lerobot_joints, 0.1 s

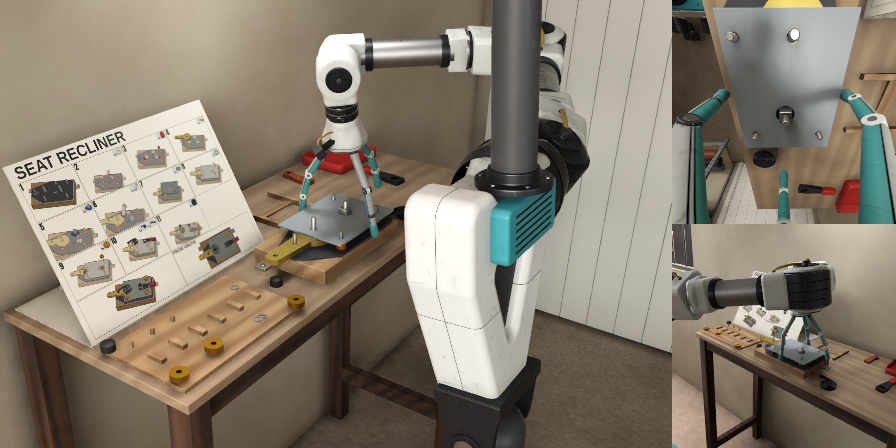R joints 123 68 -116 108 -90 93 -113, 478 -366 58, 1 -20 -98, 87 -47 10, 175, tips 0 -97 199, 84 49 200, -83 48 200. Torso joints 275. Base. Camera -307 791 708, 52 -73 -44, -81 -58 1
{"j1.pos": 123.4, "j2.pos": 67.6, "j3.pos": -115.8, "j4.pos": 107.7, "j5.pos": -89.9, "j6.pos": 93.3, "j7.pos": -113.5, "grip.pos": 100, "thumb_x.pos": 0.0, "thumb_y.pos": -96.6, "thumb_z.pos": 199.1, "index_x.pos": 83.9, "index_y.pos": 48.6, "index_z.pos": 199.6, "middle_x.pos": -83.2, "middle_y.pos": 47.6, "middle_z.pos": 199.7, "t1.pos": 275.3, "forward.pos": 0.0, "left.pos": 0.0, "turn_left.pos": 0.0}

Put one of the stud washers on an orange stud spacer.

{"j1.pos": 124.5, "j2.pos": 67.2, "j3.pos": -114.9, "j4.pos": 107.0, "j5.pos": -88.8, "j6.pos": 95.1, "j7.pos": -114.0, "grip.pos": 100, "thumb_x.pos": 0.0, "thumb_y.pos": -92.6, "thumb_z.pos": 200.1, "index_x.pos": 80.9, "index_y.pos": 46.6, "index_z.pos": 199.6, "middle_x.pos": -81.2, "middle_y.pos": 46.6, "middle_z.pos": 199.7, "t1.pos": 275.4, "forward.pos": 0.0, "left.pos": 0.1, "turn_left.pos": 0.0}
